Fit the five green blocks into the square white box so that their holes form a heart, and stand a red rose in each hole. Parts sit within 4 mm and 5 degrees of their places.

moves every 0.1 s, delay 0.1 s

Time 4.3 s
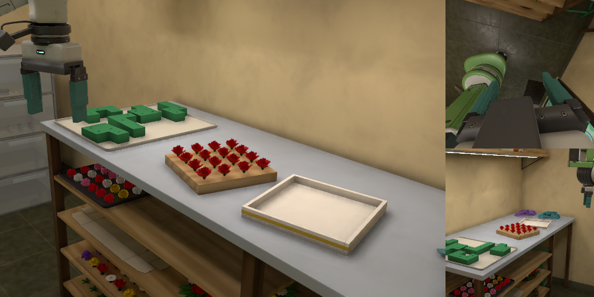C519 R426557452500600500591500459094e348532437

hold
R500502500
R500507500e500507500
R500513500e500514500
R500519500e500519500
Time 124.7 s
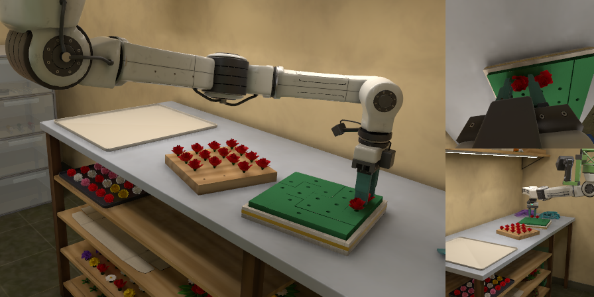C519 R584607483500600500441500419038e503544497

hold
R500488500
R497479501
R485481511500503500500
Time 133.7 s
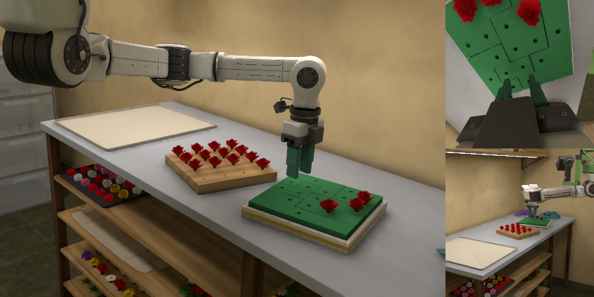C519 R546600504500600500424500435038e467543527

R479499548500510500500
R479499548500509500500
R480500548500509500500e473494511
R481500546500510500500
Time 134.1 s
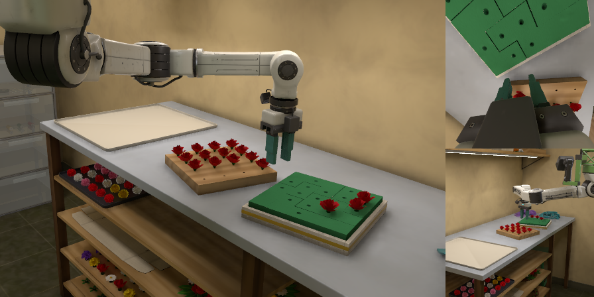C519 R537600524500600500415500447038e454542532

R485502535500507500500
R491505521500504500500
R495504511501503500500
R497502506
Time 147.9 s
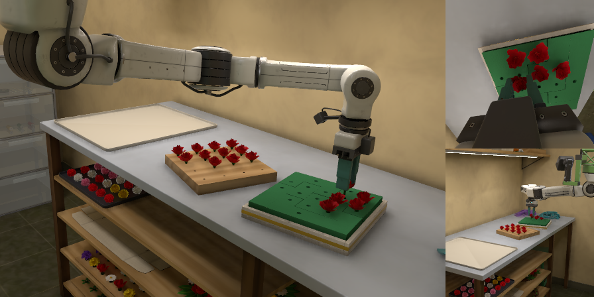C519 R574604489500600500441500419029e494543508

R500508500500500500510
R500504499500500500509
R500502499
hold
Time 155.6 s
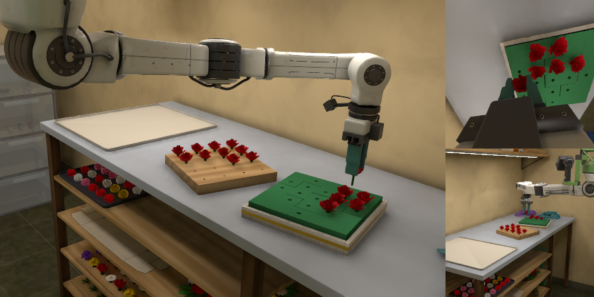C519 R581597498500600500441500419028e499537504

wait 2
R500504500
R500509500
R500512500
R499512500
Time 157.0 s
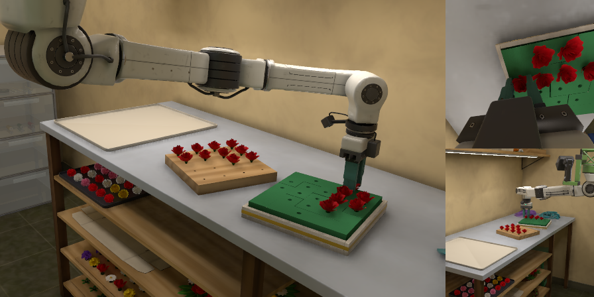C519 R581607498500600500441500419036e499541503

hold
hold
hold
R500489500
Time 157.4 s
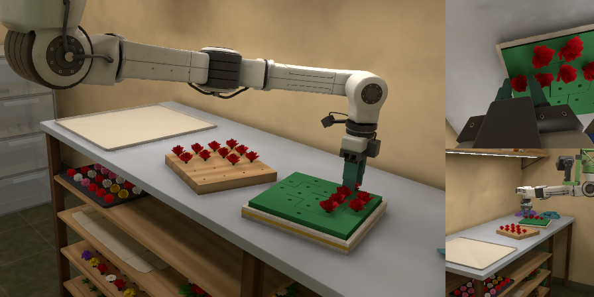C519 R581607498500600500441500419038e499541503

R497479501
R484481510500503500500
R470490520500506500500
R461495527499507500500e462500538
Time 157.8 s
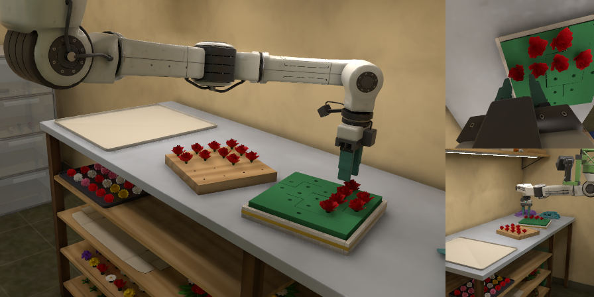C519 R574600503500600501438501422038e492539511

R458498528499508501500
R457500529500509501500
R456500529500509500500
R456500529500508500500e457502526
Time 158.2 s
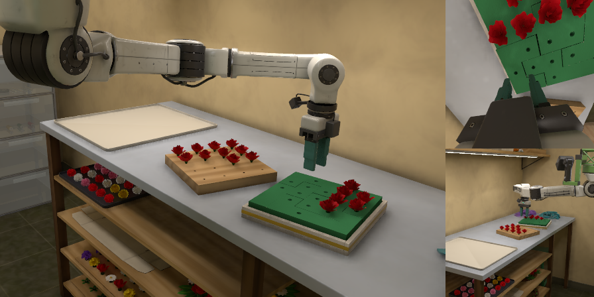C519 R558600513500600500429500429038e478540521

R457500529500508501500e458499522
R457500528500508501500e459499519
R457500529500508500500e457500517
R457500529499509500500e457501514
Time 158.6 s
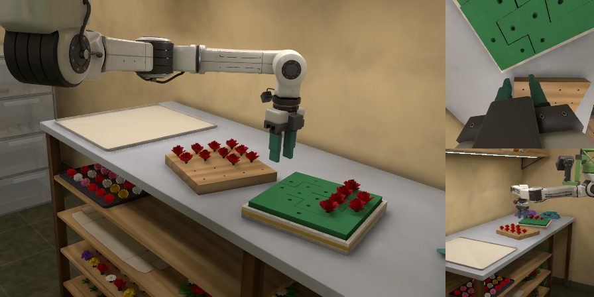C519 R536600526500600500420501440038e454540533

R457499529499509500500e456498512
R457500528500508501500
R459500527500508501500
R469502521500506500500
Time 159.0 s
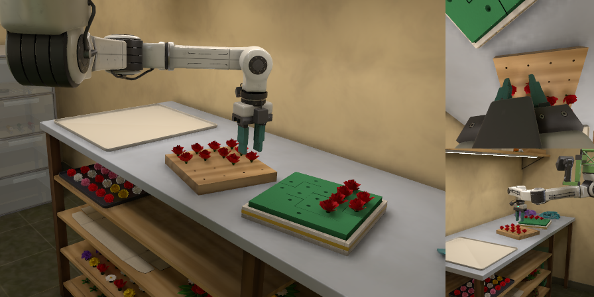C519 R518600538500600500413500451038e435540536

R481504513500504500500
R490504507
R495502504
R498501501
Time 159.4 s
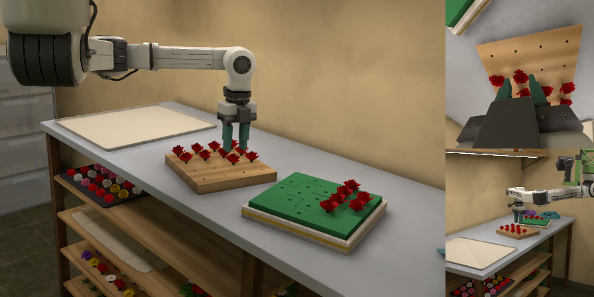C519 R512602542500600500411500454038e429541536

hold
hold
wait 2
R500509500
R500517500500500500497
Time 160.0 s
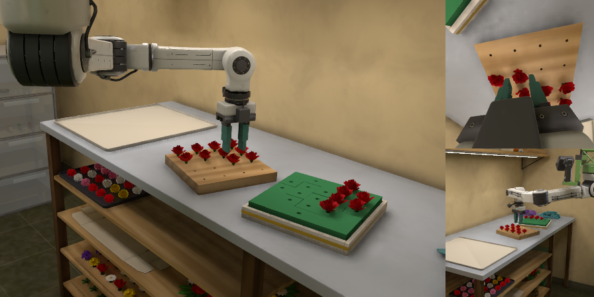C519 R512602542500600500411500454038e429542536

R500518500
R500514500
R500508499
R500502499500500500497
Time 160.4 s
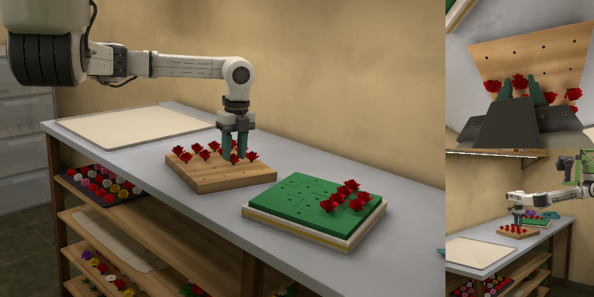C519 R512610542500600500411500454035e430546536

hold
R500500500500500500497
hold
R499500500500500500497
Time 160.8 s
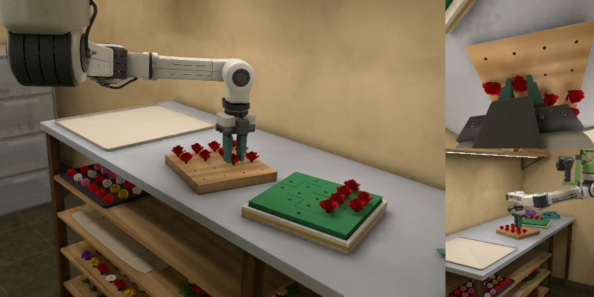C519 R512610542500600500411500454029e430546536

hold
hold
R500494500500500500496e500494501
R500487500500500500509e500489502
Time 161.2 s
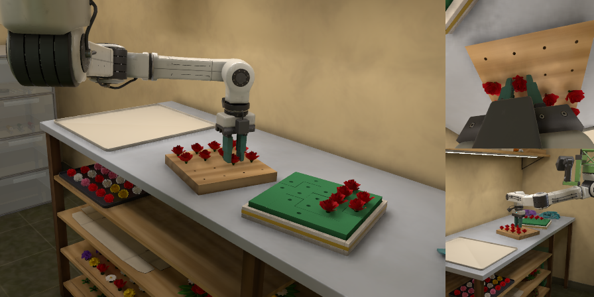C519 R512609542500600500411500454028e429545536

R500479500
R500475498
R504469489500498500500
R509467478500496500500
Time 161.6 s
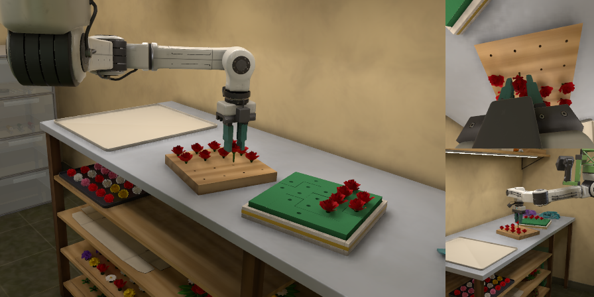C519 R512598540500600500412500453029e430540537

R515476464500494500500e519488500
R519489454500492500500e525495498
R521497449500491501500e530501496
R521499449500491500500e533502494
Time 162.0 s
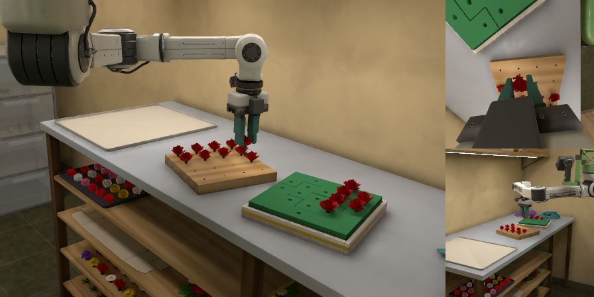C519 R520592522500600500418500443029e439537536

R521500449500491500500e533502493
R521500448499491500500e535503491
R521500448499491500500e537502489
R520499449500491500500
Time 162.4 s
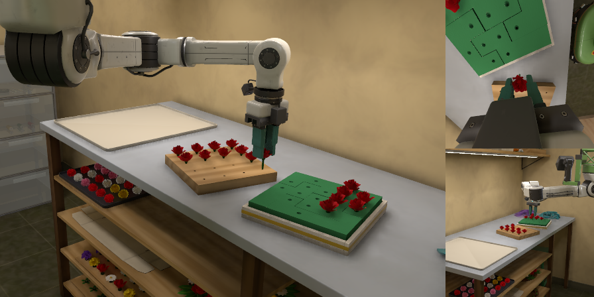C519 R530592500500600500426500433029e455537533

R520499449500491500500
R521500449500491500500
R521502449500491500500e541501478
R520503452500491499500
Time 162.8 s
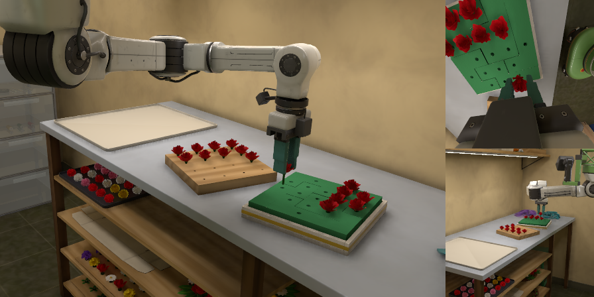C519 R539592481499600500435500424029e468539528

R514508466500494499500
R507513481499497500500
R503512492499498500500
R502507496
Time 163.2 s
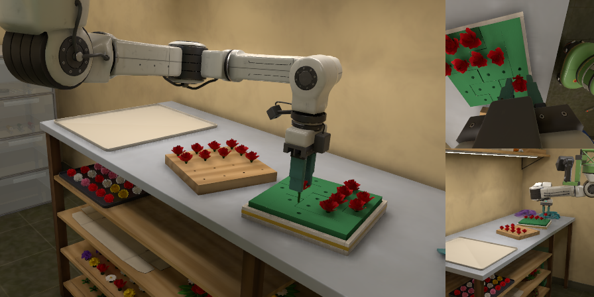C519 R544596468500600500441500419029e480542520

hold
hold
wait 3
R500504500
R500509500
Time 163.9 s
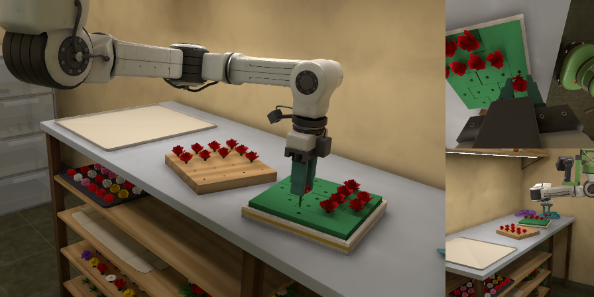C519 R545598468500600500441500419029e480542520

R500512500
R500512500
R500513500
R500514500
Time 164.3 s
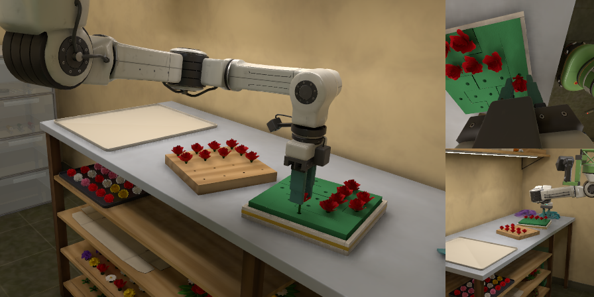C519 R545603468500600500441500419029e480546519

R500512500
R500508500500500500510
R500504500501500500509
Re501496500
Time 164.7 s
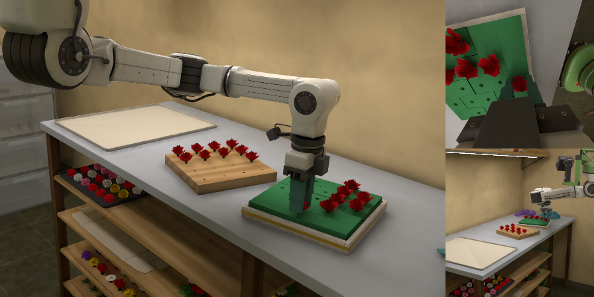C519 R545607468500600500441500419029e480548519

hold
hold
hold
hold
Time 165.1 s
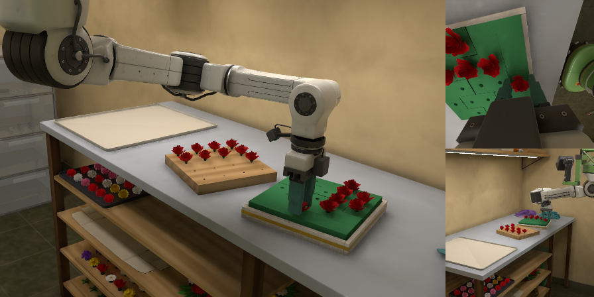C519 R545607468500600501441500419038e480547519

hold
R500489500
R499479503
R495481518499503500500
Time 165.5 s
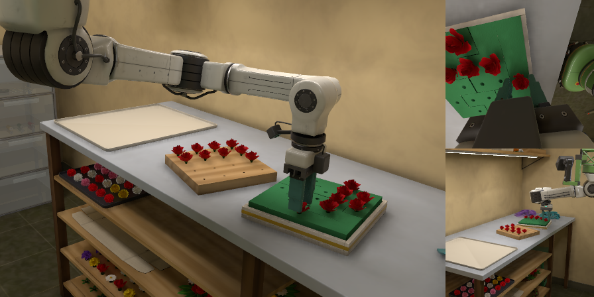C519 R545603468500600501441500419038e480545519

R492489536499506500500
R490495547500508500500e471493520
R489498550500508500500e469494519
R489500551500508500500e469495517
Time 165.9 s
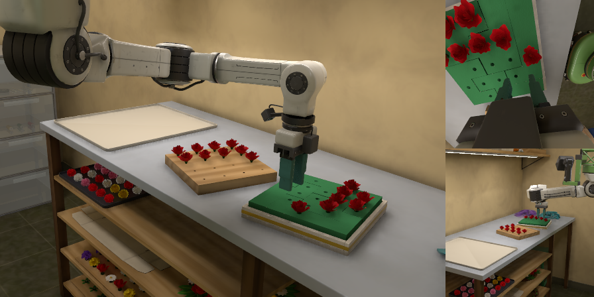C519 R540600487500600500433500426038e468542527

R489500551500509500500
R488500551501509500500
R488500551501508500500
R489499551500508500500
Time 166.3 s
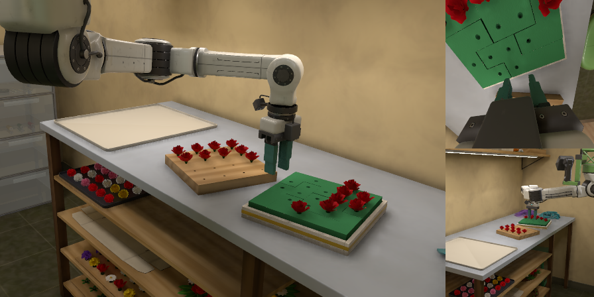C519 R534600509500600500424500435038e455541532

R489499551500509500500e478494508
R489500551500509500500e479493507
R489500551500508500500e483496505
R489499551500508500500e485496504
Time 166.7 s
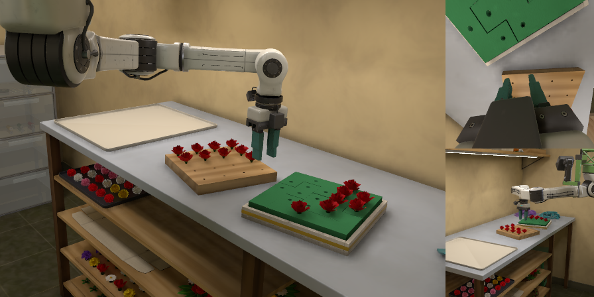C519 R529600531500600499416499445038e447539535

R489500549501508500500
R492502537501506500500
R495504523500504500500
R497504512500503500500
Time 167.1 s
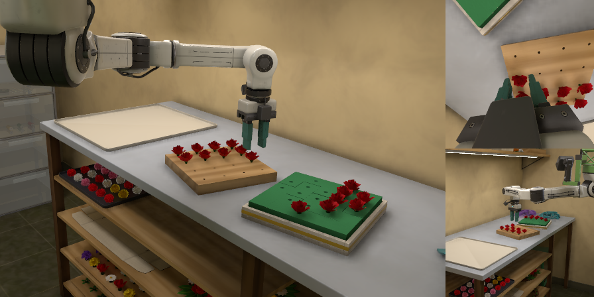C519 R525601547500600499412499453038e444539535

R499503506
R500501502
hold
hold
hold
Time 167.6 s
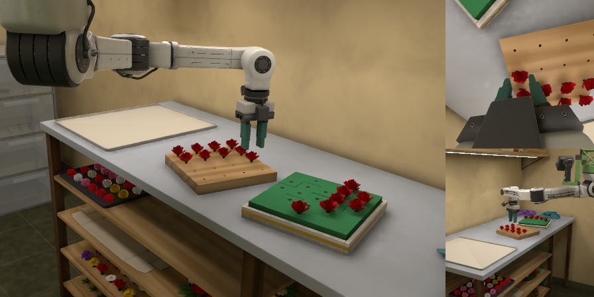C519 R525602549500600500411500454038e443539535

hold
R500509500
R500517500501500500497
R500519500
R500514499
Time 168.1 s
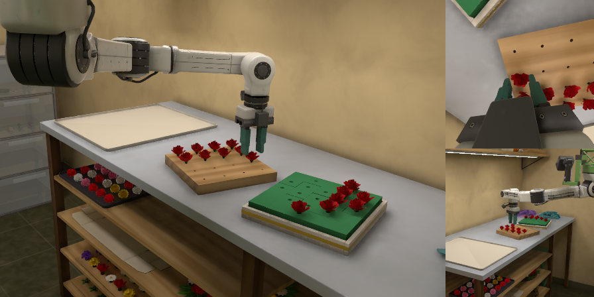C519 R525608549500600500411500454037e444542535

R500508500500500500496
hold
R499500500500500499497
hold
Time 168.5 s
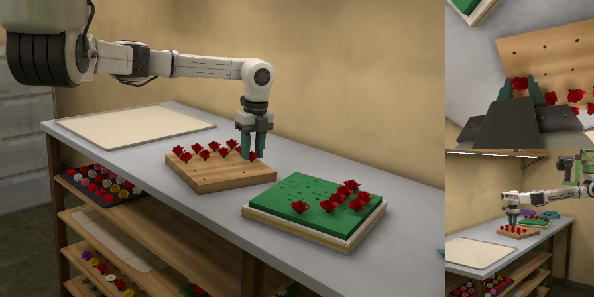C519 R525610549500600500411500454030e443544535

R500499499500500500497
hold
hold
hold
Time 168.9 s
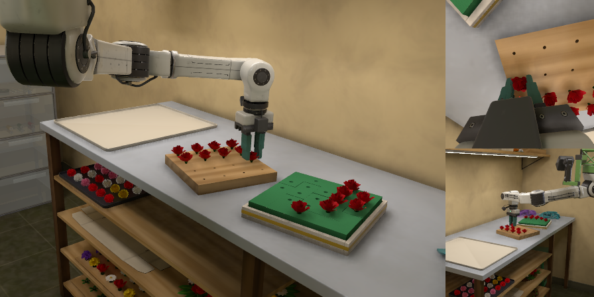C519 R525610549500600501411500454028e443544535

R500494500
R500487500e501489502
R500480500
R500475499
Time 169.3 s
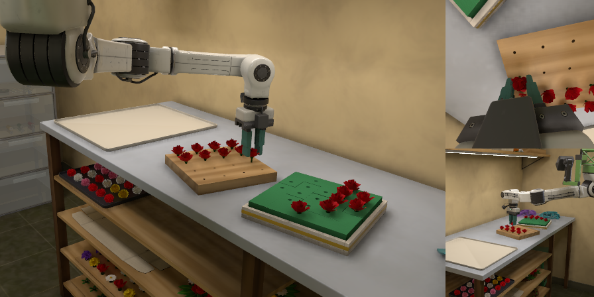C519 R525605549500600501411500454028e443540535

R503469490499498500500
R507467479499496500500
R512477466500494500500
R515488456500492500500e516494497
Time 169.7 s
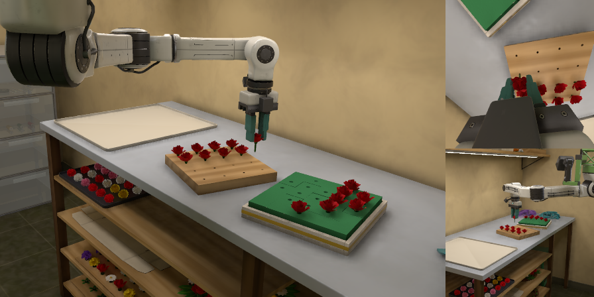C519 R528593540500600500414500450028e445535536

R516496451500491501500e520498495
R516498451500490500500e522500494
R517500450500490500500e522503493
R517500450500491500500e526503491
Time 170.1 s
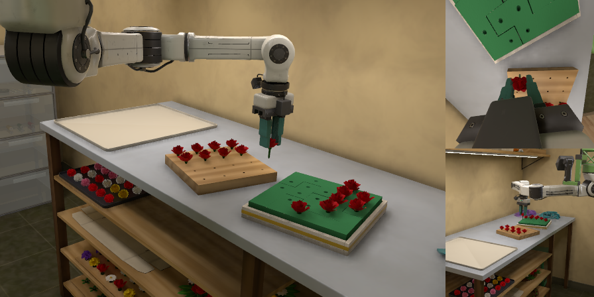C519 R535592519500600500422500438028e454535533

R517500450500491500500e529501489
R517500450499491500500e528502488
R517500450499491500500e530501486
R517500451500490500500
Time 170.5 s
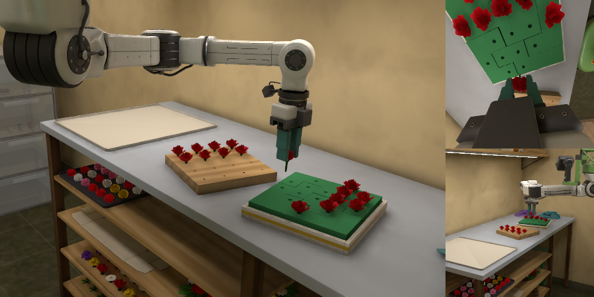C519 R544592498500600500431500428028e467535528

R516501451500490500500
R515503454500492500500
R511509468500494500500
R506513483
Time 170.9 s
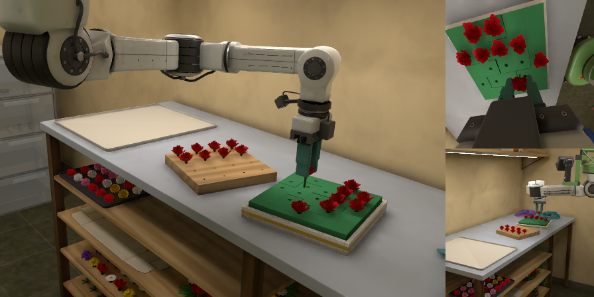C519 R550594480500600500440500420028e480538521

R502511493
R501506496500499500500
hold
hold
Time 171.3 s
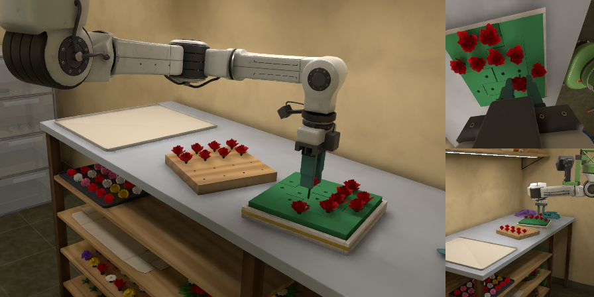C519 R551597477500600500442500419028e481540520

R500500500
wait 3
R500504500
R501509500e499502500
R501511500e499503500
R500512500e499504500
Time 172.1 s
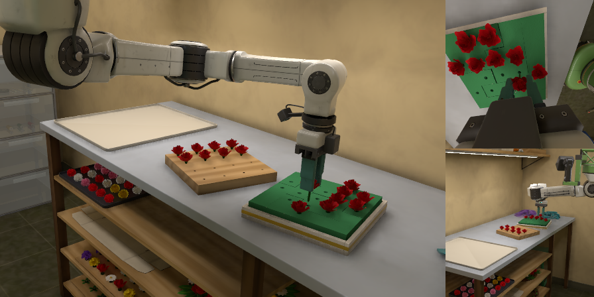C519 R552600477500600500442500419028e481541520

R499514499
R500513499
R500511500
R500509500500500500510
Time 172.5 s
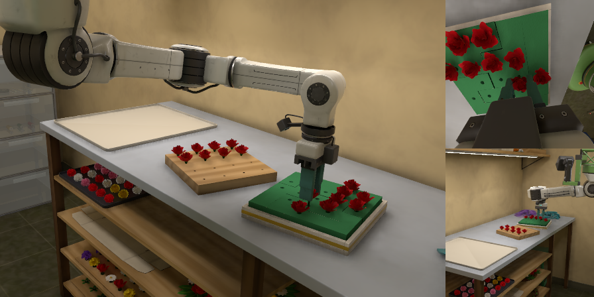C519 R552605477500600500442500419028e481544519

hold
R500501500
hold
hold
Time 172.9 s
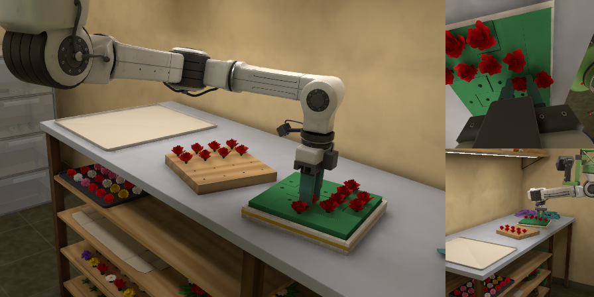C519 R551607477500600500442500419032e481544519

hold
hold
hold
R500489500
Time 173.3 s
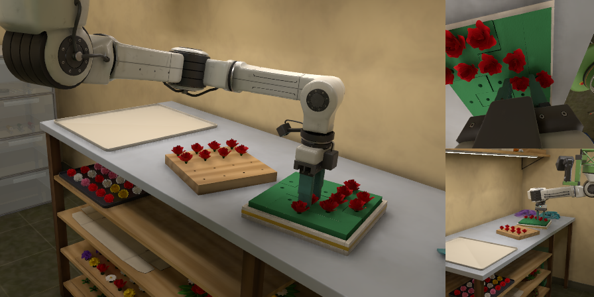C519 R552607477500600500442500419038e481544519

R497479502499501499500
R485481513500503500500
R473489526500505500500e470494521
R465495533500507500500e460495525
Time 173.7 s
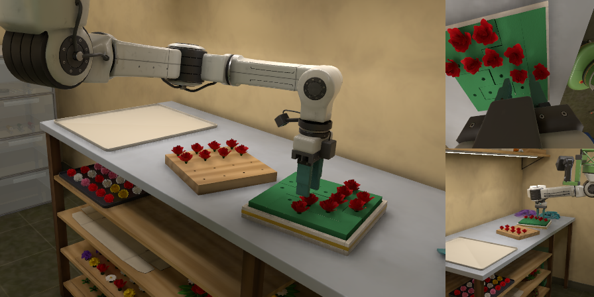C519 R549601480500600500440500420038e478542522

R462499536500507500500e456496524
R461500536500507500500
R461499537500508501500
R461500537500508501500
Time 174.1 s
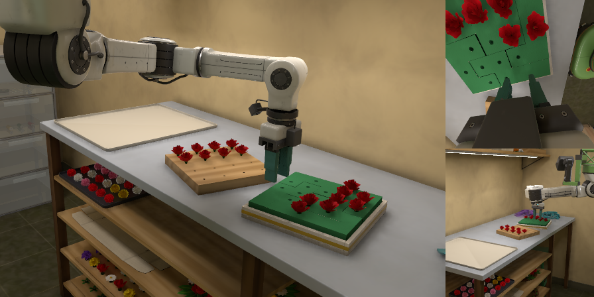C519 R530600496501600500431501428038e453540533

R461500537500508500500e452497512
R461500536500507500500e450495510
R461499536500507500500e452496506
R461500537500508501500e453498503
